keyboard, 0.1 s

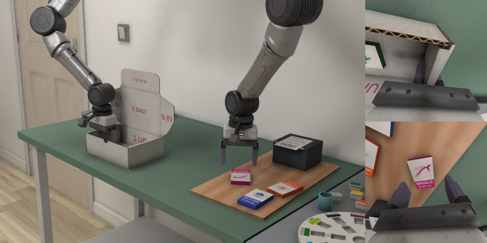R 167 470 1218, -1 100 0, -100 -1 10, 78. L -279 516 1506, 0 100 0, -73 0 68, 9. Base. Camera 1339, 0 28 96, 100 -1 0

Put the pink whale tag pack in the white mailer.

L> x2
